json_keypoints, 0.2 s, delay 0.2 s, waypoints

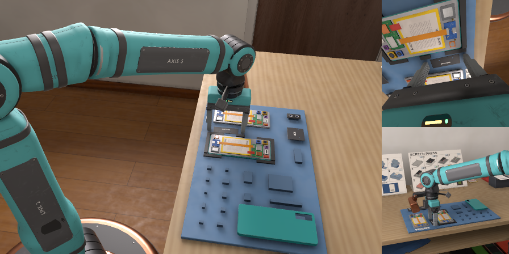R 421 311 22, 0 0 -100, -100 0 0, 83. Camera 400 -477 666, -8 77 -64, 99 11 2
{"arm": {"points": [420.9, 311.9, 141.5, 472.9, 311.7, 21.7, 369.7, 311.2, 21.3]}}

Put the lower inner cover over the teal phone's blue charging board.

{"arm": {"points": [421.9, 311.9, 139.5, 471.5, 311.5, 19.3, 371.2, 311.3, 19.8]}}
